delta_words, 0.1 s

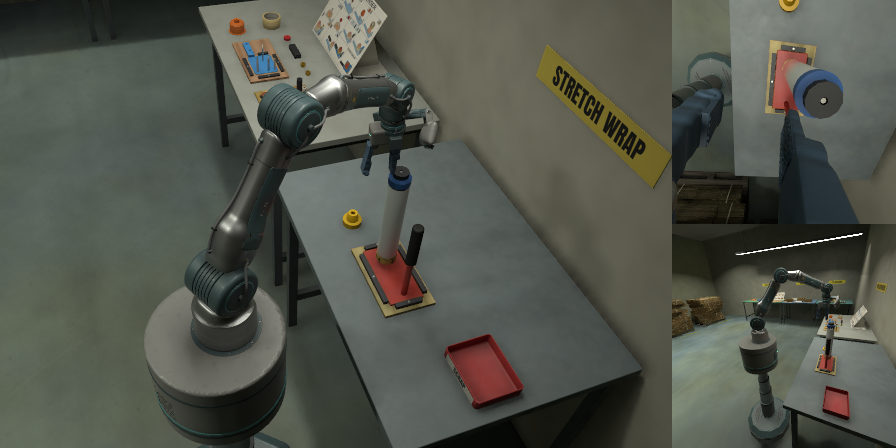R 214 1102 1286, 7 100 -1, 98 -7 18, 60. Base. Camera 1551, 4 72 69, 100 -6 0

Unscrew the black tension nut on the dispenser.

R right 35 up 2 away 11 tipaway 1 cw 23 tipright 1 B500500500
